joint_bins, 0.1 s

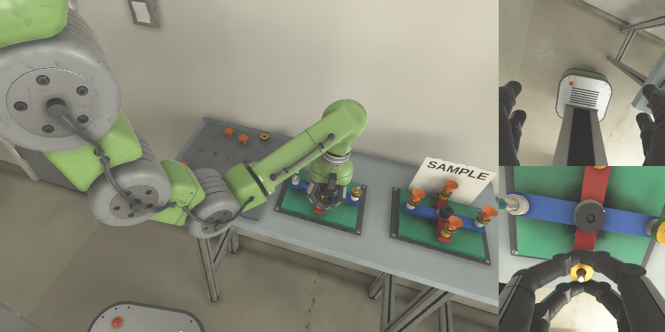R joints 52 9 18 84 123 143 161, 343 -541 72, -1 0 -100, 0 -100 0, 0, tips 19 -6 145, 18 1 144, -18 5 145, -18 -2 144. L joints -17 -34 83 65 118 151 -125, 416 94 168, 0 0 -100, 17 -98 0, 126, tips 18 74 147, 18 -74 147, -18 -74 147, -18 74 147. Torso joints 817. Base. Camera -157 -431 721, 67 10 -74, 15 -99 0

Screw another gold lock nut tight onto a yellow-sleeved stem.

128 129 126 129 128 127 141 30 128 126 129 128 130 129 128 130 128 128 126 129 128 128 128 128 128 128 128 255 128 128 128 128 128 128 128 128 128 128 128 128 128 128 128 128
